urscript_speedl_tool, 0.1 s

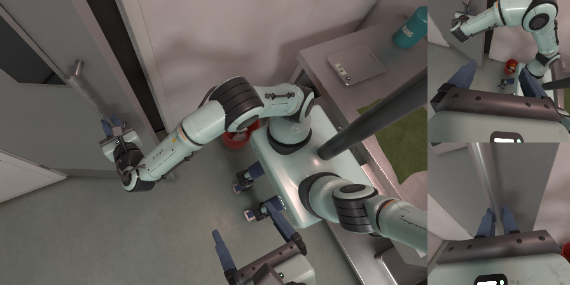R -283 619 298, -53 25 81, 83 0 55, 22. L 71 422 6, -30 61 73, 89 -9 44, 94. Camera 1664, 3 93 36, 100 -4 0

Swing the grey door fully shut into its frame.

speedl(in_tool([0.043, 0.128, 0.166, 0.23, 0.00, -0.06]), a=5) # right
rq_move(254) # right
speedl(in_tool([0.000, 0.000, 0.000, 0.00, 0.00, 0.00]), a=5) # left
rq_move(0) # left
